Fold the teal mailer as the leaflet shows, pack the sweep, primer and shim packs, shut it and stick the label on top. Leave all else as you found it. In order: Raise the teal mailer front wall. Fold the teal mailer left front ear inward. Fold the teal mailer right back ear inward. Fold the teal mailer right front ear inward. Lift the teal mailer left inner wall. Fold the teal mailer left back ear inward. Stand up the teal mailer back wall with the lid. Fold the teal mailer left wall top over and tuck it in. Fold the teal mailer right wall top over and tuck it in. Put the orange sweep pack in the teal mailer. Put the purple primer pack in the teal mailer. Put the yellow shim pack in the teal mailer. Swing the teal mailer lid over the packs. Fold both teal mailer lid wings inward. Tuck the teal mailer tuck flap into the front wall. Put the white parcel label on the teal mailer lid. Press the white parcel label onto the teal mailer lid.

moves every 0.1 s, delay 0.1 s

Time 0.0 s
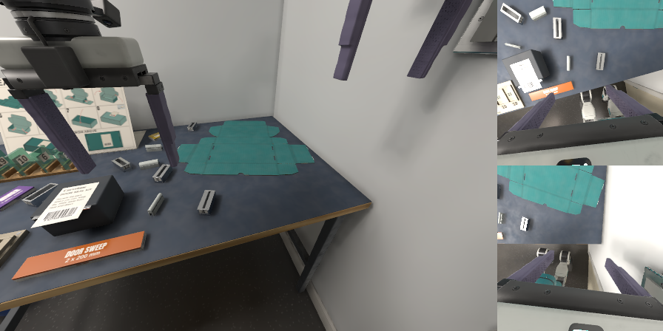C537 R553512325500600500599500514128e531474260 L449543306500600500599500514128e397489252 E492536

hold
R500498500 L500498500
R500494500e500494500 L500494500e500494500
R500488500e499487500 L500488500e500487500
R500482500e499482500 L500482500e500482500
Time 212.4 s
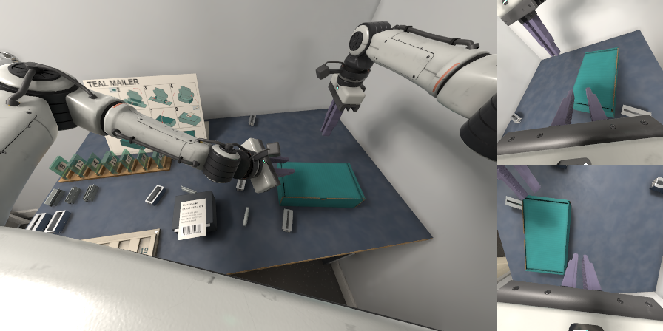C552 R565597360500600500506500600012e578528286 L530604327568558545530534411030e415537311 E512552

L494499486515511503500
L494500485515511503500
L495500486515510503500
L495500486515510503500e495503498
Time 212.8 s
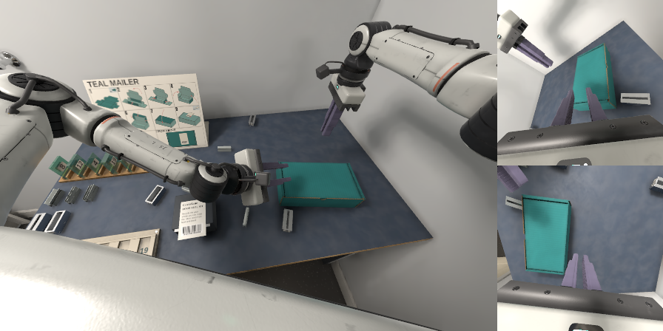C552 R565597360500600500506500600012e579528286 L527603320573551547514555418030e412540309 E512552

L494500486515510503500e494501498
L494499485515510502500
L494499485514510502500
L494499485515510503500
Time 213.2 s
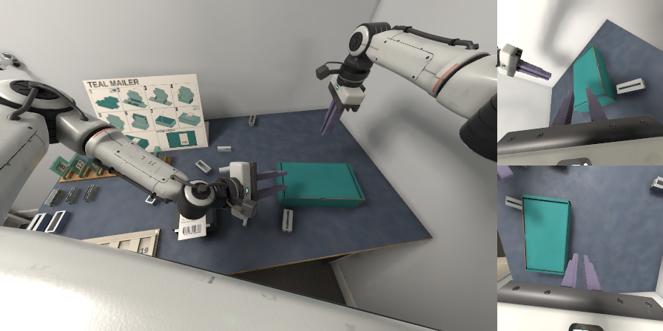C552 R565597360500600500506500600012e579528286 L524603314578543546500573432030e409542308 E512552

L495500485515510503500e489510494
L495500485515510503500e486513492
L494500485515510503500e482513490
L494500485515511503500e482512488
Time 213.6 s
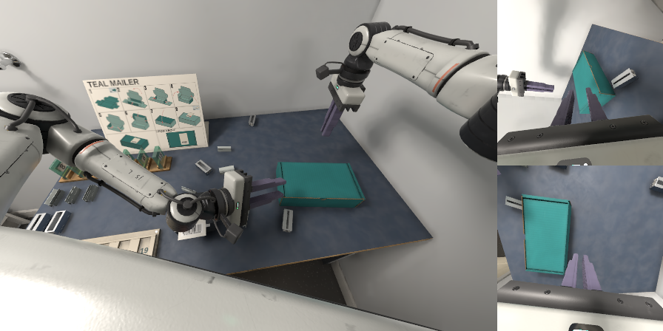C552 R565597360500600500506500600012e579528286 L522603307583537542486587452030e403547304 E512552

L495500485515511503500e483511488
L496500488511508502500e486510489
L498500494
hold
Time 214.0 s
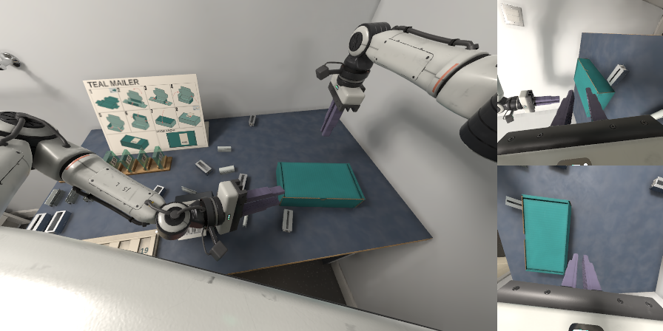C552 R565598360500600500506500600012e579529286 L520603302586533538479593469030e397551300 E512552

L500500501500500500500
hold
B499500502
L500500500 B497500510
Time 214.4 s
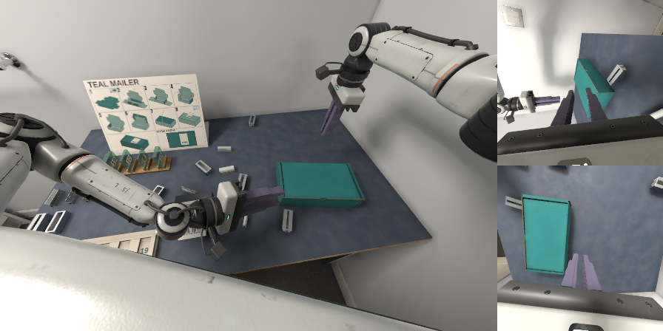C552 R565598360500600500506500600012e578529286 L520603302586533538479593469030e397551300 E512552

B495500522
R498499500 B492500533
B489499543
B487499552
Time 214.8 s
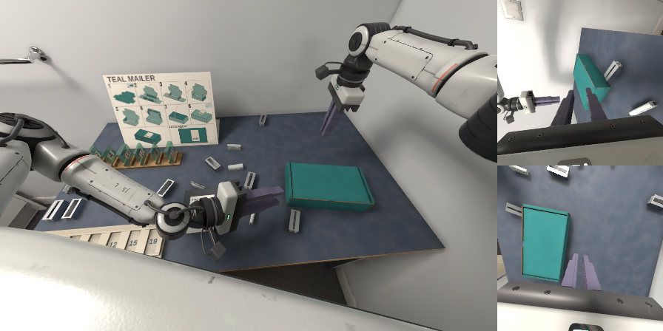C552 R565598360500600500505500600012e578528286 L520603302586533538479593469030e397551300 E512552

B486499560
R499500501 L499500500 B484499567
B482499571
B482499574
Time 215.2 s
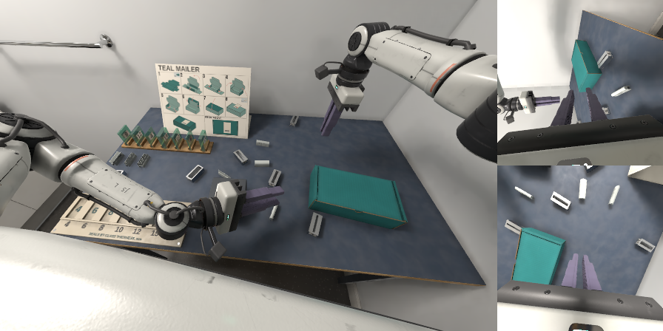C552 R565598360500600500506500600012e578529286 L520603302586533538479593469030e397551300 E512552

B482499576
B482499576
B482499573
B483499569
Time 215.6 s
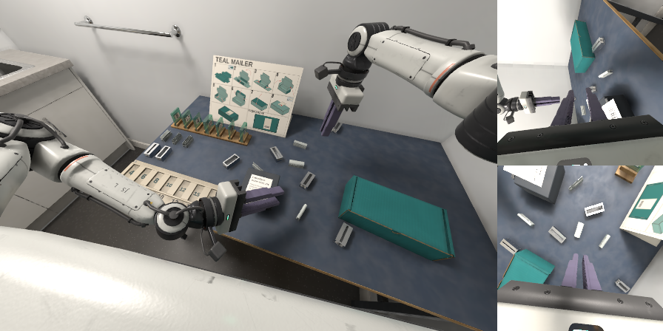C552 R565598360500600500505500600012e578529287 L520603302586533538479593469030e397551300 E512552

B484499564
B486499557
B488499549
R501500500 B491499539
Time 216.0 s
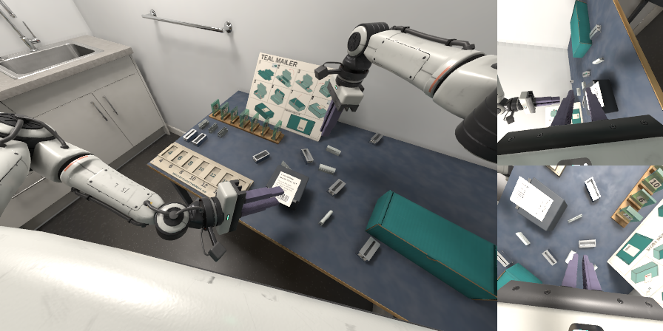C552 R565597361500600500505500600012e578529287 L520603302586533538479593469030e397551300 E512552

B493500529
B496500518
R501500500 L501500500
R502501500
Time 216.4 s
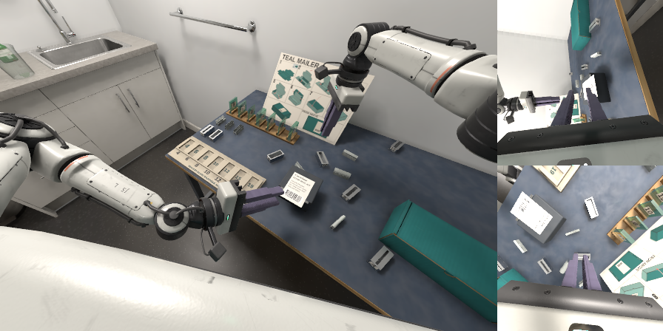C552 R565597360500600500505500600012e578529287 L520603302586533538479593469030e397551300 E512552

R502501500
hold
hold
hold
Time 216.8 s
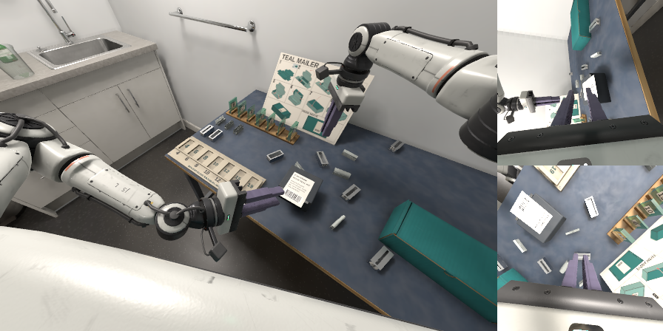C552 R565598360500600500506500600012e579529286 L520603302586533538479593469030e397551300 E512552

hold
L502514502
L504528504
L508531506
L512528507500501500500e515517503
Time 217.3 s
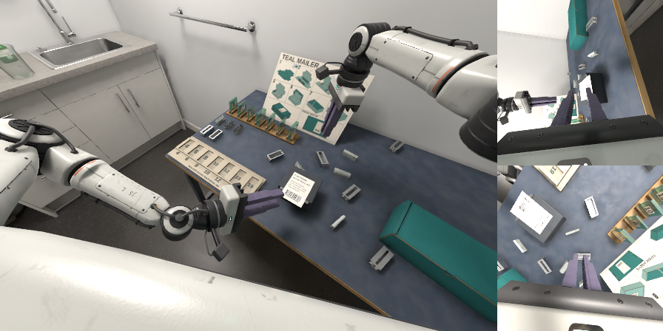C552 R565598360500600500506500600012e579529286 L521611304586533538479593469030e400558300 E512552

L515522508e518513505
L516516508e518509506
L515510506
L513505505
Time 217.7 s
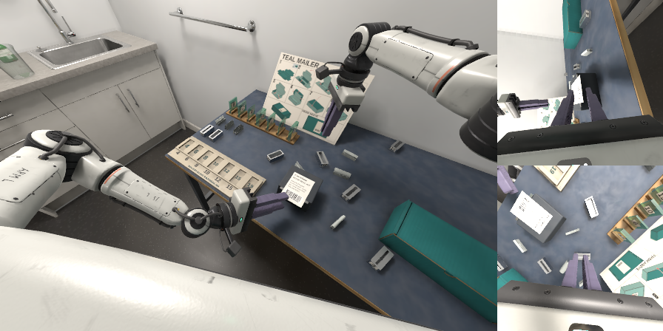C552 R565597360500600500506500600012e579528286 L528620307587532538479593469030e408562302 E512552

L512503505
L511502505
L506501503
L502500501
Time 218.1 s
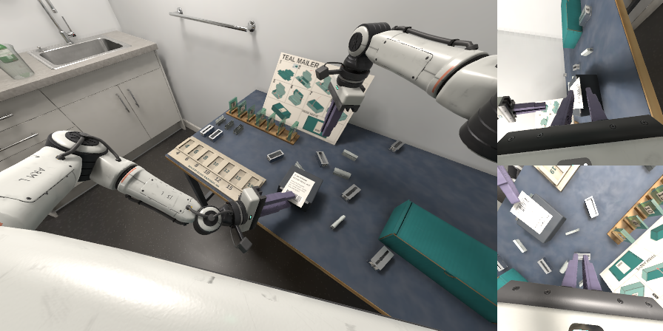C552 R565598360500600500506500600012e578529286 L533621309587533538479593469030e412563303 E512552

hold
L500500500500500500470
hold
hold
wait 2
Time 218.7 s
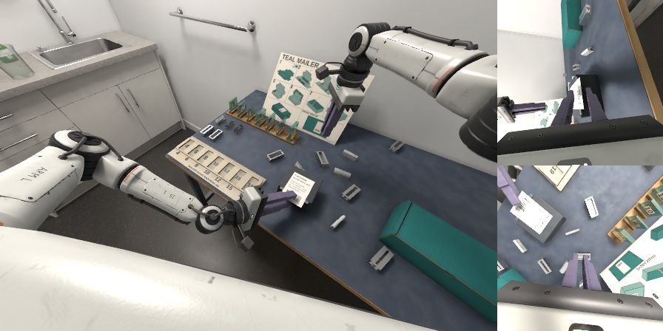C552 R565598360500600500506500600012e579529286 L534621309587533538479593469026e412563304 E512552

hold
hold
hold
L499509499
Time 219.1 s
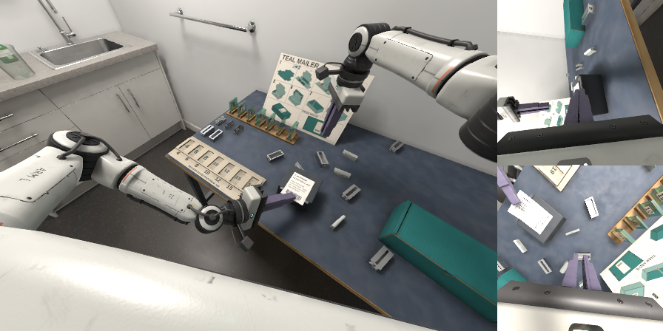C552 R565598360500600500505500600012e579529287 L534619310587530538480594471000e412564303 E512552

L499504499
L499497499
L498483499
L496469498e496475507
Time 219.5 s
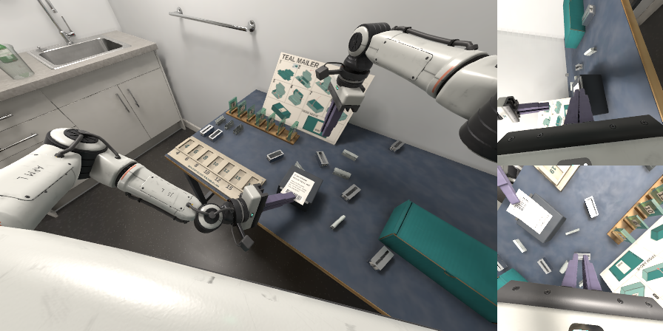C552 R565598360500600500506500600012e578529286 L533616309587532538479593469000e411560304 E512552

L494459497e494467508
L495456498e493466506
L497472499
L499490500
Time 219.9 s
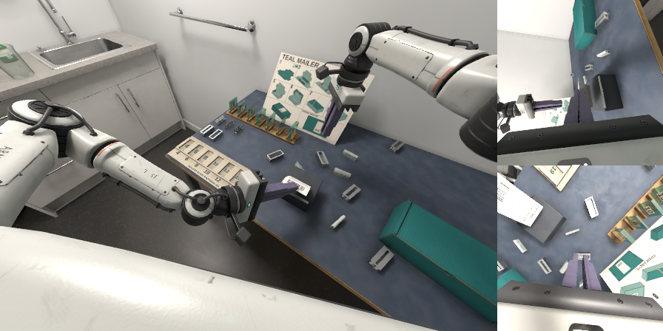C552 R565598360500600500506500600012e578529286 L531600308587533538478593469000e408548307 E512552

hold
hold
hold
hold
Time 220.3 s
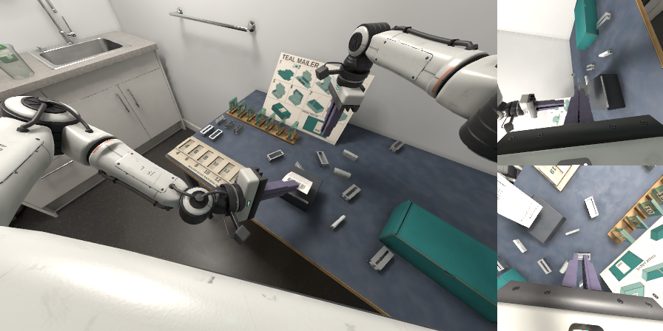C552 R565598360500600500505500600012e579529286 L531599308587533538478593469000e408547307 E512552

hold
L500500501
hold
hold
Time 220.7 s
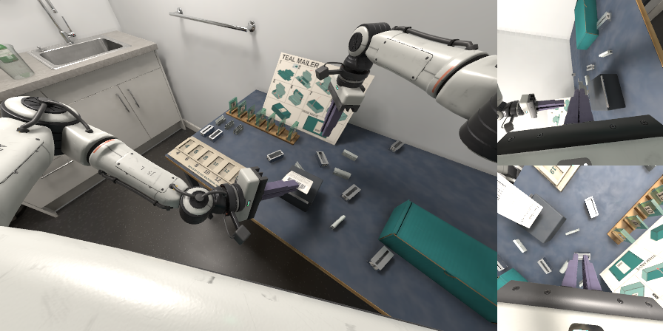C552 R565598360500600500505500600012e579529286 L531599308587533538479593469000e408547307 E512552

hold
L513501513501494499500
L525502527502488499500
L531503533503486500500e546510512
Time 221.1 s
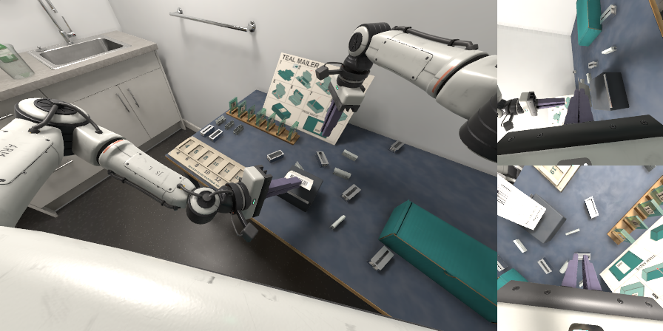C552 R565598360500600500506500600012e579529286 L537600314583531546482593468000e416550309 E512552

L532502535503485500500e549510509
L532502534503484499500e549515504
L532502534503484499500e549515500
L532502534503485499500e549514496
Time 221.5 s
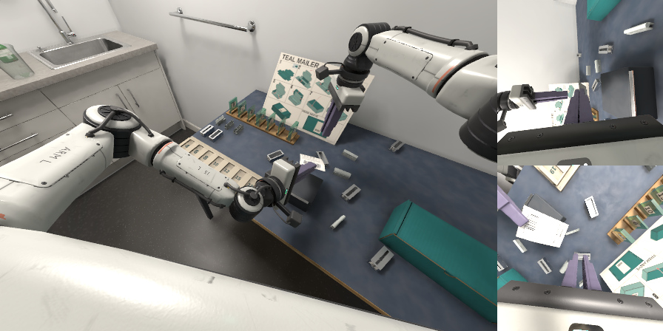C552 R565598360500600500506500600012e579529286 L551600330571528565491595470000e438556311 E512552

L530502533503485499500e547513493
L526502529502486499500e543511491
L522501524502489499500
L513501513501494500500
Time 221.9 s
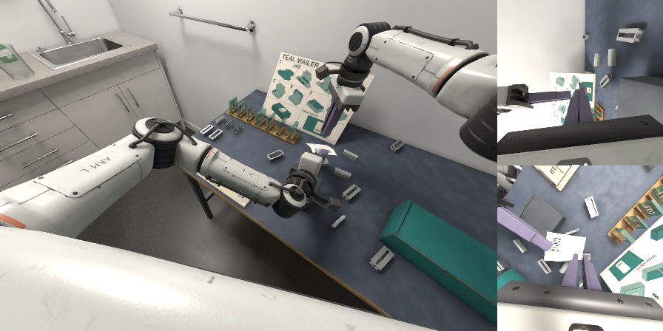C552 R565597360500600500506500600012e578528286 L563601343557524579498596472000e456561308 E512552

hold
hold
hold
B500500499
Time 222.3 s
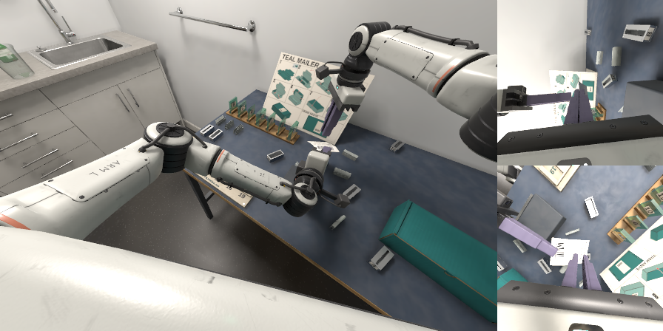C552 R565597360500600500506500600012e579528286 L564601344555524580498596472000e458561307 E512552

B500500494
L500500501 B500500483
B500500471
R502500499 L501500500 B500500460
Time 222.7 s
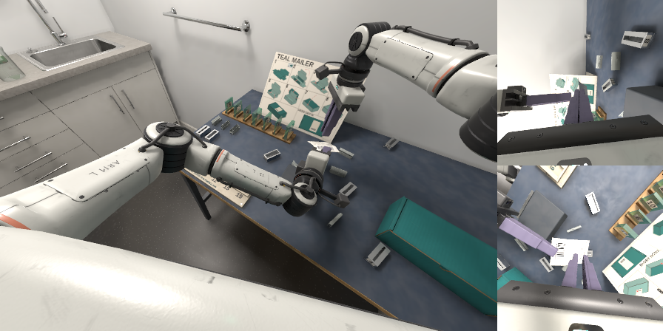C552 R565597360500600500506500600012e579528286 L564601344555524580498596472000e458561307 E512552

L501500499 B500500451
L501500499 B500500442
R501500500 L501500499 B500500435
B500500430
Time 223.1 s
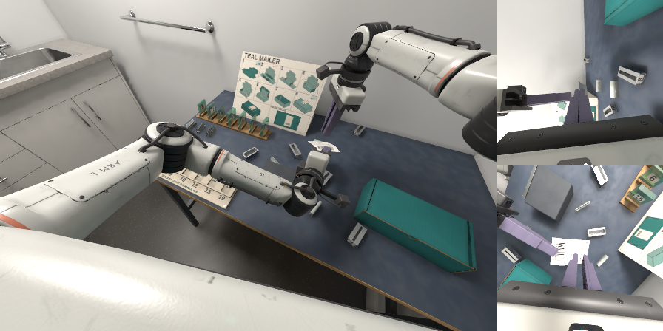C552 R566597360500600500506500600012e579528286 L564601344555524580498596472000e458561307 E512552

B500500427
B500500425
B500500425
B500500428
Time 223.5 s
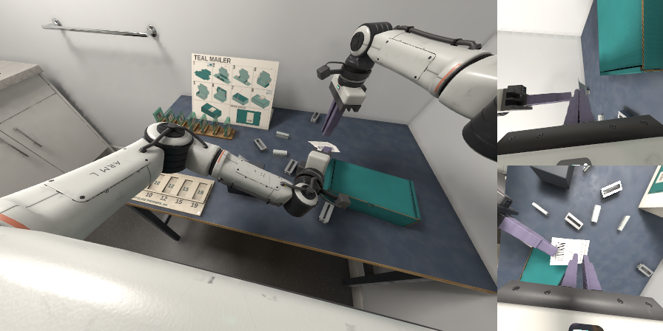C552 R566597360500600500506500600012e579528286 L564601344555524580498596472000e458561307 E512552

B500500433
L500500500 B500500439
B500500446
R499500500 B500500455
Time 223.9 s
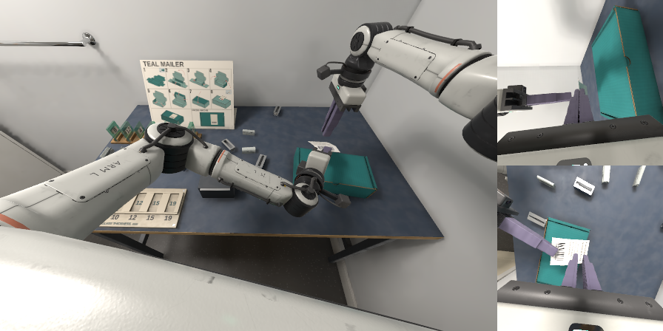C552 R566597360500600500506500600012e579528286 L565601344555524580498596472000e458561307 E512552

L499500500 B500500465
B500500476
R499500500 B500500488
R498500501 L498500501
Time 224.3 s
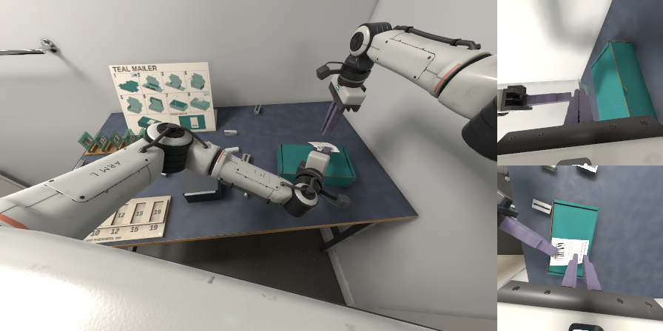C552 R566597360500600500506500600012e579528286 L564601344555524580498596472000e458561307 E512552

hold
hold
hold
L501502500
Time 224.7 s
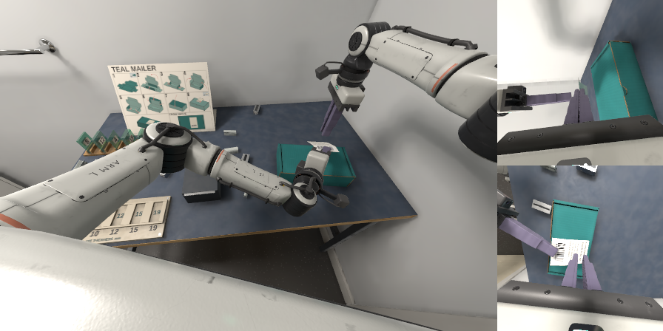C552 R565597360500600500505500600012e578529287 L564601344555524580498596472000e457561307 E512552

L502514498
L504526496
R500500500 L504524496
R500503500 L502515497
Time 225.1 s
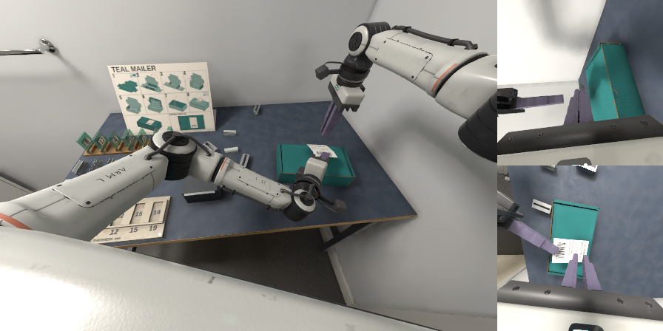C552 R565597360500600500505500600012e578529286 L565609343555524580498596472000e460566304 E512552

R502517502 L500511497
R504533503 L499512497
R503540502 L500515496e505505496
R501538501 L500516495
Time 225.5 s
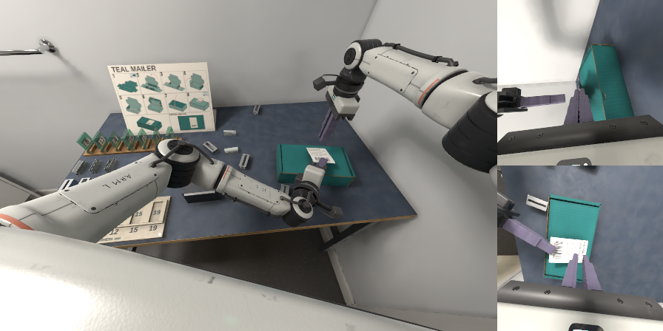C552 R566610361500600500506501600012e576535287 L565615341555524580498596472000e461569302 E512552

R500532501500500500500 L499510497
R500526501499501500500
R499520500
R500514500 L500500500
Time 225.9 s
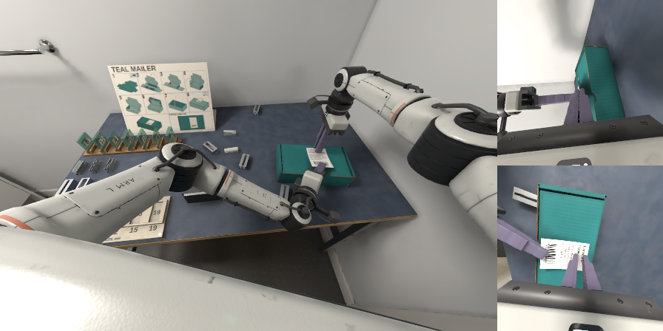C552 R566622361500600498506502600012e570543288 L565618341555524580498596472000e461570302 E512552

R501508501502500500500
R501507501503500499500
R501506500502500500500
R501506500501500500500
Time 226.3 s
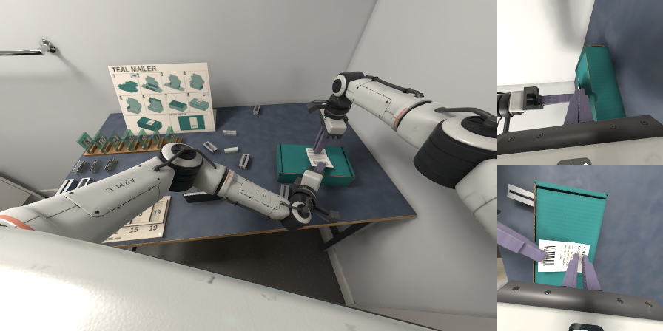C552 R566622362500600502506498600011e576542287 L565618341555524580498596472000e461570302 E512552

hold
hold
L501500499500499500513
hold
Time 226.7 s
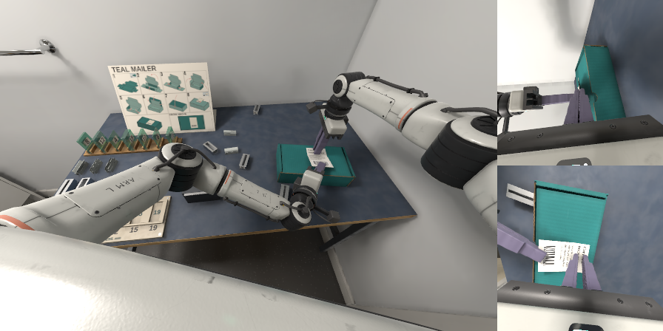C552 R566622362500600502506498600011e577542287 L565618341555524580498596472000e462570302 E512552

L500501499500500500500
hold
hold
hold
L501500500
